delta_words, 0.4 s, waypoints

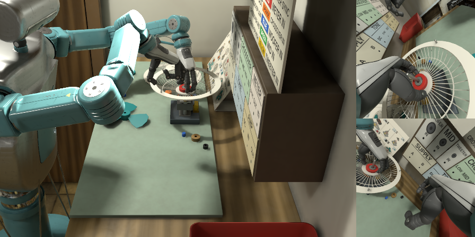R -30 614 1149, 0 100 0, 100 0 8, 40, tips 15 9 115, 15 84 117, 6 44 74. L 33 733 1355, 0 100 0, -41 0 91, 48, tips 15 -16 124, 24 -80 126, 5 -79 126. Base. Camera 1671, 0 54 84, 100 -1 0

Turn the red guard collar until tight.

R right 0 close 1t500500500m500500500 L left 1 away 1 ccw 48 open 3t500502500i500499499m501500500 B500500500
